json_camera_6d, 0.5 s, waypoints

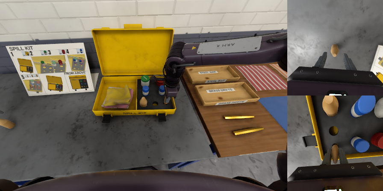R 130 17 624, 0 62 79, -1 -79 62, 22. L -718 107 532, 0 62 78, -2 -78 62, 53. Base. Head 0 52. Camera 580, 0 -62 -79
{"right": {"position": [0.130, 0.017, 0.624], "rotation": [-1.000, 0.009, -0.006, -0.011, -0.786, 0.619], "gripper": 0.022}, "left": {"position": [-0.718, 0.107, 0.532], "rotation": [-1.000, 0.013, -0.013, -0.018, -0.783, 0.621], "gripper": 0.053}, "base": [0.000, 0.000, 0.000], "head": [0.000, 0.899]}

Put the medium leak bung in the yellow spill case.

{"right": {"position": [0.131, 0.019, 0.629], "rotation": [-1.000, 0.009, -0.006, -0.011, -0.785, 0.619], "gripper": 0.017}, "left": {"position": [-0.719, 0.127, 0.552], "rotation": [-1.000, 0.012, -0.014, -0.018, -0.784, 0.621], "gripper": 0.053}, "base": [0.000, 0.000, 0.000], "head": [0.000, 0.899]}
